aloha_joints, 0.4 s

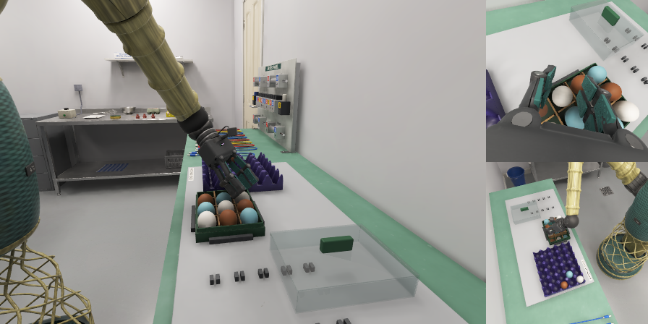R joints 139 26 30 117 -102 -71 -42, 750 -283 95, 43 -56 -71, -83 -55 -8, 50. Torso joints 546. Base. Camera 521 -870 355, 35 89 -30, 93 -36 0
[2.418, 0.454, 0.519, 2.047, -1.786, -1.235, -0.741, 0.44, 0.546, 0.000, 0.000, 0.000]

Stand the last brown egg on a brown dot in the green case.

[2.435, 0.399, 0.607, 2.007, -1.739, -1.216, -0.876, 0.44, 0.546, 0.000, 0.000, 0.000]
